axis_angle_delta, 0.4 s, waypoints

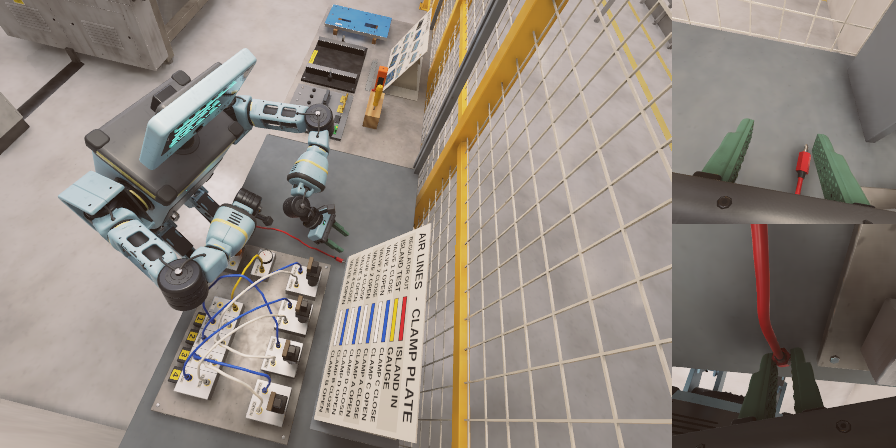R 288 -32 38, -30 -5 -95, 53 -84 -12, 15. L 638 97 76, 81 14 -57, 18 -98 0, 57. Base. Camera 767 -432 1062, -16 50 -85, 88 46 11

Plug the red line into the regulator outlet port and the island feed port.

right position: -0.1 0.0 0.0; rotation: 0.71 -0.56 0.42 0.2; gripper: 0.0
left position: 0.9 -3.4 -2.0; rotation: -0.08 -0.67 -0.73 0.2
base: 0.0 0.0 0.0
